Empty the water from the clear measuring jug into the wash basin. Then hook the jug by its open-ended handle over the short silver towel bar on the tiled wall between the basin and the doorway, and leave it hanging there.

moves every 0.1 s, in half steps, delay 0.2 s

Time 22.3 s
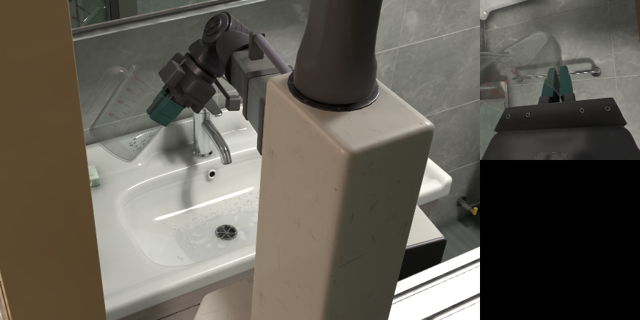C538 R470689515438574474543505410006e510653505

hold
hold
R487500495502498500500
R474502489504496501500
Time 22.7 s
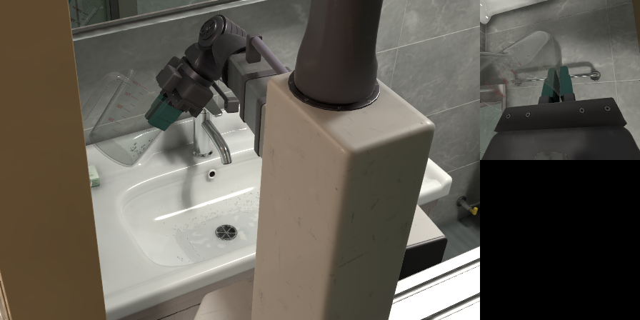C538 R470690514439576475543506410006e509653503

R461502482506494499500
R453504479507494497500
R453508479509496494500
R455514479508498489500
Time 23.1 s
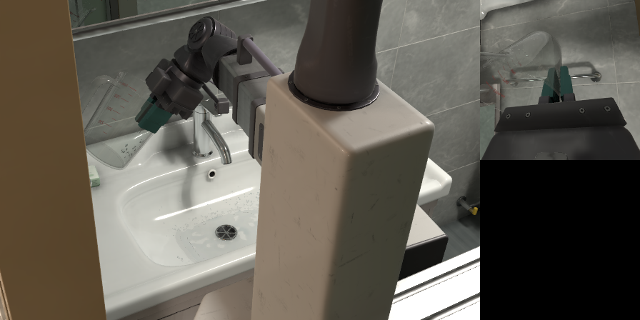C538 R465690512441577476546508411006e505653502

R463518481511498484500
R469522482512500480500
R474522485512500478500
R480522488512500478500
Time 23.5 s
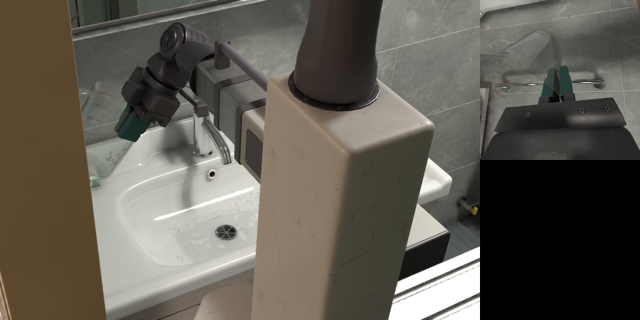C538 R457693508448583480548509413006e496653497

R483520491512500478500
R487518493512500480500
R491514494511500484500
R494510497509500487500
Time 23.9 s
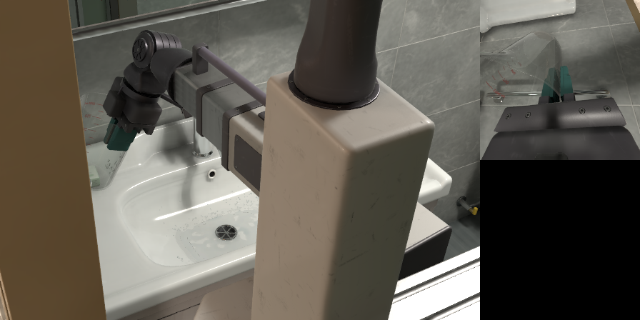C538 R453697506461591487549508413006e487653493

R498504500505500493500
hold
R500500500
R500500500500500500500
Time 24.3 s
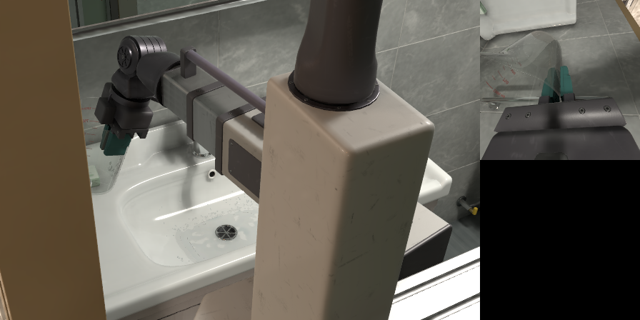C538 R452699505469595491550509414006e483653490

hold
R500504500
R500516500e500516500
R500530500e500532500
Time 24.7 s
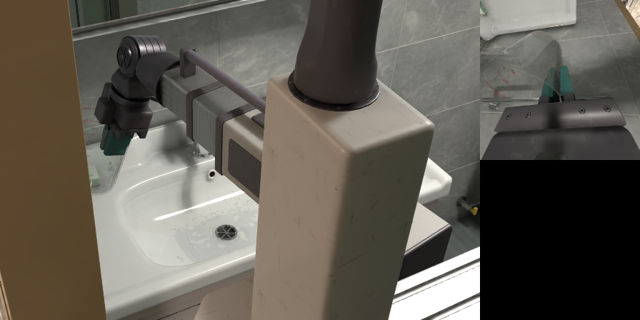C538 R452699505469595491550508414006e482653490

R500538500e500538500
R500530500e500530500
hold
hold
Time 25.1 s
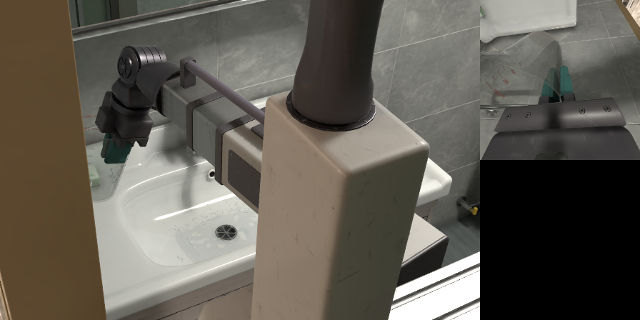C538 R452704505469595491550508414006e482657490

hold
hold
R502502500499500496536
hold
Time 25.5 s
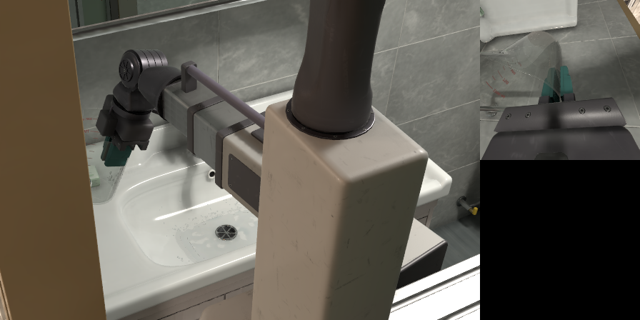C538 R451705505468594491550509414006e483659490

hold
R500502500500500498500
hold
hold
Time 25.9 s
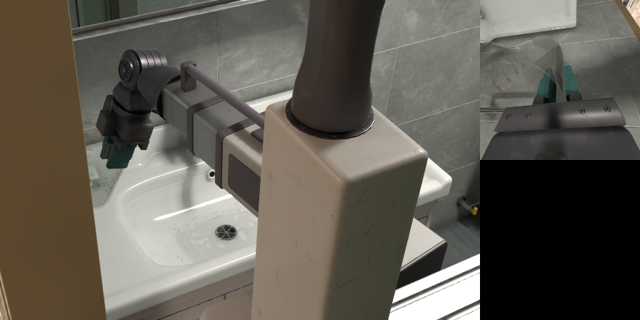C538 R452705506469595491550508414022e483659490

hold
hold
hold
R502494500497500507500
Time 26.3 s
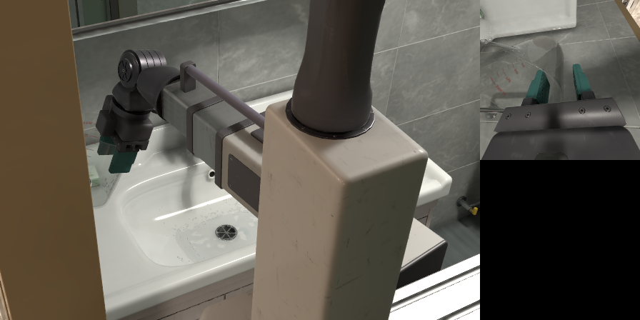C538 R452705505469595491550508414042e482659490

R506488503491500517500
R509480506485500528500
R511472506481500533500
R515466507481500537500
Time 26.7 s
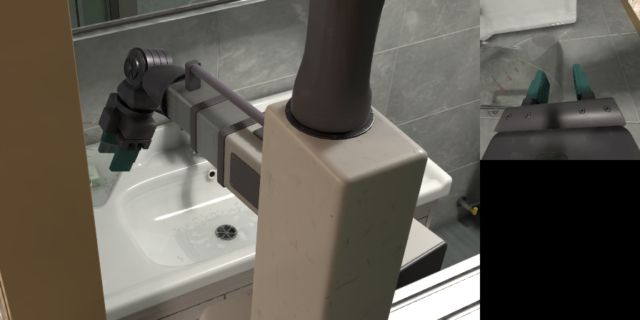C538 R452704506463592488549509413042e484659491

R519460510481500537540
R528456515481500537540
R539454522481500537540
R563458534484500532540
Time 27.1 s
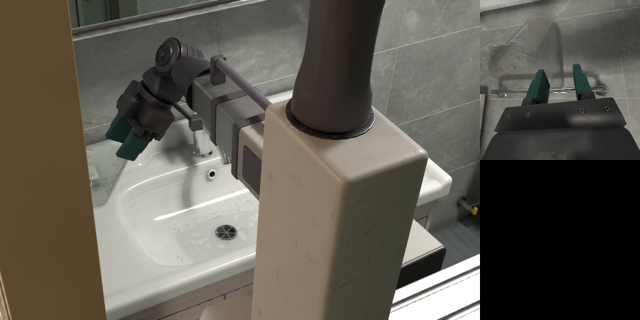C538 R455698507443579477547509412042e494659496

R585466545487500524540
R598474553491500517539
R594480551491500513500
R579486544494498509500
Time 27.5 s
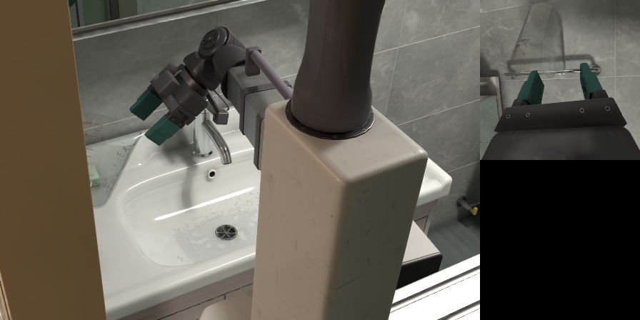C538 R468690514429564470545509411068e509659504

R563490534497498506500
R539496522
R517498509
R502500500498500500500
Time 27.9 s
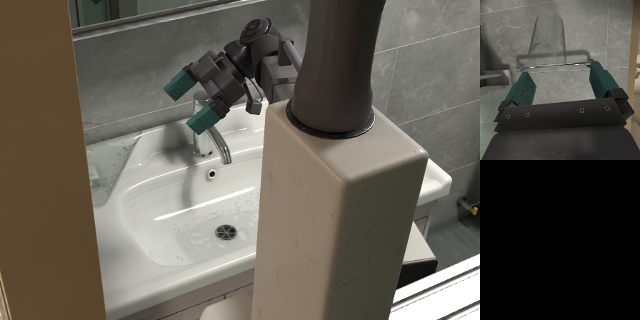C538 R482688522425558468545509411094e523659513

hold
hold
hold
hold
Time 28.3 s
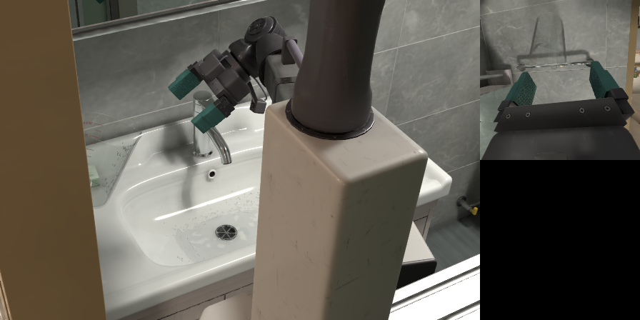C538 R483688522425558467545508411094e525659514

hold
hold
hold
hold
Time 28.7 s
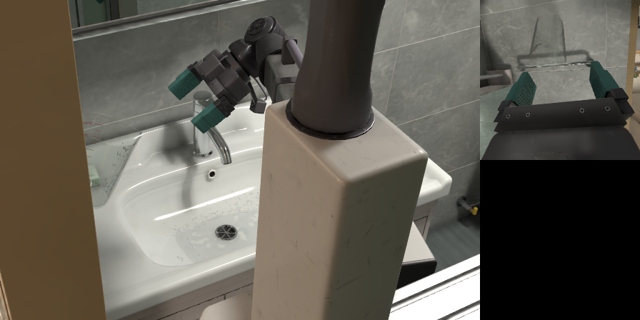C538 R483688522425558467545508411094e525659514

hold
hold
hold
hold
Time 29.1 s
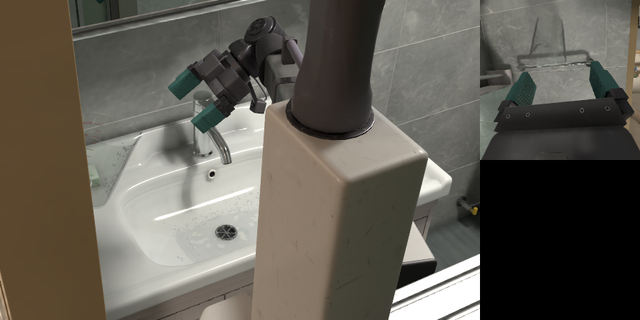C538 R483688522425558467545508411094e525659514

hold
hold
hold
hold
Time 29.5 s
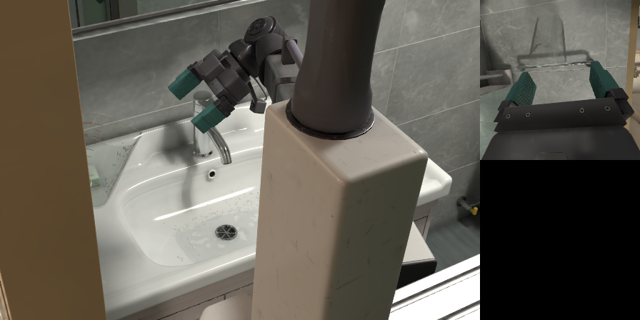C538 R483688522425558467545508411094e525659514

done
